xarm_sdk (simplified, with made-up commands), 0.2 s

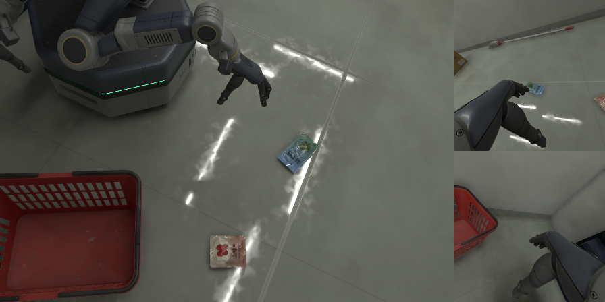R 422 3 405, 4 4 -100, 72 -70 0, 96, tips 15 -12 123, 21 106 124, 4 106 125, -13 107 122, -28 104 102. L 169 516 334, 26 7 -96, 51 -86 7, 96, tips 15 12 123, 21 -106 124, 4 -106 125, -13 -107 122, -28 -104 102. Camera 683 608 1097, -43 -8 -90, -41 90 11
right.set_servo_cartesian([421.9, 2.9, 405.0, -180.0, -3.5, 45.9])
right.set_gripper_position(850)
right.move_thumb(14.9, -12.0, 123.1)
right.move_index(21.1, 105.6, 124.2)
right.move_middle(3.9, 106.3, 125.3)
right.move_ring(-12.6, 106.7, 121.6)
right.move_little(-28.2, 104.3, 102.2)
left.set_servo_cartesian([168.6, 516.2, 334.4, 175.8, -15.0, 31.9])
left.set_gripper_position(850)
left.move_thumb(15.0, 12.0, 123.1)
left.move_index(21.1, -105.7, 124.2)
left.move_middle(4.0, -106.2, 125.3)
left.move_ring(-12.6, -106.9, 121.5)
left.move_little(-28.1, -104.4, 102.2)

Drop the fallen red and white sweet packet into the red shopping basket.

right.set_servo_cartesian([421.9, 2.8, 404.9, -180.0, -3.6, 45.8])
left.set_servo_cartesian([196.7, 545.8, 304.0, 177.0, -17.5, 27.6])
